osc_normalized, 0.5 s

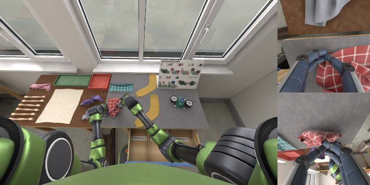R 477 163 868, 5 53 -85, -100 8 0, 0, tips 0 -4 146, 12 6 147, -12 6 147. L 429 293 778, -2 1 -100, 99 -17 -2, 0, tips 0 7 145, 12 -2 146, -12 -5 146. Base. Head 0 57. Camera 102 1 1651, 54 0 -84, 0 -100 0

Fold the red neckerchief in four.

[0.046, -0.189, 0.110, 0.133, 0.004, 0.051, 1.00, 0.000, 0.000, 0.000, 0.000, 0.000, 0.000, 0.000, 0.000, 0.000, 0.104, -0.003, 0.377, -0.004, -0.014, -0.021, 1.00, 0.000, 0.000, 0.000, 0.000, 0.000, 0.000, 0.000, 0.000, 0.000, 0.000, 0.000, 0.000, 0.000, 0.000]
